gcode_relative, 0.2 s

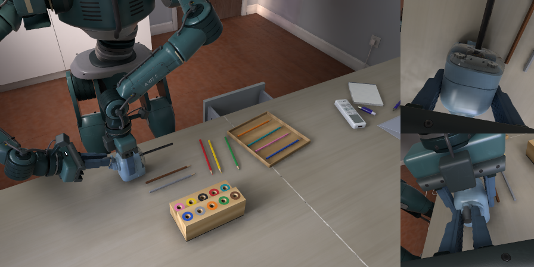R 399 -142 89, -15 89 -43, 99 16 -2, 13. L 396 -83 48, 1 1 -100, 99 16 1, 61. Base. Camera 1124 -171 762, -70 31 -65, 40 92 0

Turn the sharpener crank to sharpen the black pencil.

T1 G91 G1 X22.4 Y3.6 Z-16.2 A0.0 B0.0 C0.0 S11.9
T2 G91 G1 X0.0 Y0.0 Z0.0 A0.0 B0.0 C0.0 S43.9
